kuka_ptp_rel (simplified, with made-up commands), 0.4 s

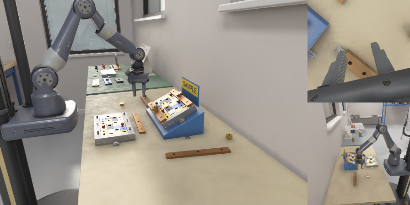R joints -10 40 87 0 52 130, 515 82 88, 0 0 -100, -87 50 0, 43. Torso joints 537. Base. Camera 296 -1137 457, 23 92 -32, 97 -25 -3

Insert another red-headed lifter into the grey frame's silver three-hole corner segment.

PTP_REL {A1 -8.92, A2 8.67, A3 -15.62, A4 -0.08, A5 6.91, A6 8.99}
